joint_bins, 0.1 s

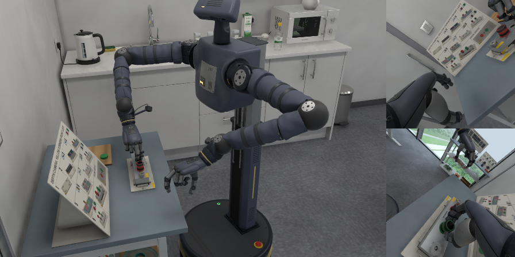R joints 87 35 -114 104 -87 30 161, 458 -31 77, 0 0 -100, 14 99 0, 21, tips 12 28 124, 24 64 125, 6 64 125, -10 43 56, -22 42 51. L joints 22 91 -56 133 1 -34 69, 439 329 122, 34 10 -94, -89 36 -29, 66, tips 15 -6 125, 24 -87 125, 7 -87 125, -10 -40 66, -21 -39 59. Torso joints 745. Base. Camera 873 1213 897, -43 -77 -48, -87 50 -2

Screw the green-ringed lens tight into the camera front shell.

111 133 149 131 109 142 140 16 128 128 128 128 128 128 128 128 128 128 128 128 128 128 128 128 128 128 128 128 128 128 175 128 128 128 128 128 128 128 128 128 128 128 128 128 128 128 128 128 128 128
